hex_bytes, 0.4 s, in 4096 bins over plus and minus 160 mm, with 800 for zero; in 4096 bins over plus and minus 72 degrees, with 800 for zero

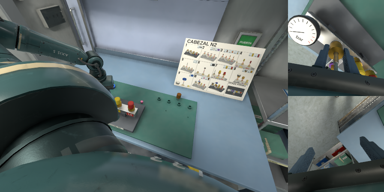R 386 228 -14, 0 100 0, -68 0 73, 110. L -196 451 426, -1 100 1, 99 0 14, 33. Base. Head 47 46. Camera 558, 0 72 70, 100 0 0

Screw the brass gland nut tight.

8008008008008008000007FE7FE8048027FCDABCEC800800800800800
